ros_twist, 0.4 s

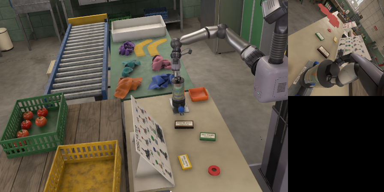R 492 -276 216, -1 -2 -100, 29 96 -2, 33, tips 13 18 104, 20 64 106, 5 62 105, -9 36 48. Base. Camera 750 1170 1093, -2 -83 -56, -99 10 -10

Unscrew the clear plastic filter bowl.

twist: {linear: {x: 0.001, y: -0.001, z: 0.001}, angular: {x: 0.00, y: 0.00, z: 2.07}}
gripper: {position: 0.018}
thumb: {thumb_x: 0.001, thumb_y: -0.003, thumb_z: 0.000}
index: {index_x: 0.000, index_y: 0.000, index_z: 0.000}
middle: {middle_x: 0.000, middle_y: 0.000, middle_z: 0.000}
ring: {ring_x: 0.000, ring_y: 0.000, ring_z: 0.003}
cmd_vel: {linear: {x: 0.000, y: 0.000}, angular: {z: 0.000}}
